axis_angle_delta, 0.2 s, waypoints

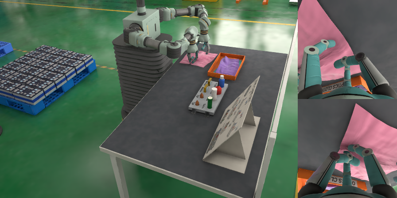R 422 6 18, 1 0 -100, 10 100 0, 12, tips 0 24 113, 9 5 147, -7 2 146. L 445 218 15, -1 0 -100, 4 100 0, 58, tips 0 -25 111, 37 -21 147, -37 -21 146. Base. Camera 1060 -1712 990, -43 69 -58, 88 47 -9

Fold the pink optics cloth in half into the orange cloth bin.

right position: 0.0 0.0 0.0; gripper: 0.0; thumb: 0.0 0.0 -0.2; index: -0.4 -0.1 -0.2; middle: 0.2 0.1 -0.1
left position: -0.1 0.0 -0.3; rotation: 0.33 0.87 -0.37 0.1; gripper: 5.8; thumb: 0.0 0.0 -0.1; index: 0.0 -0.1 0.0; middle: -0.1 0.0 0.0
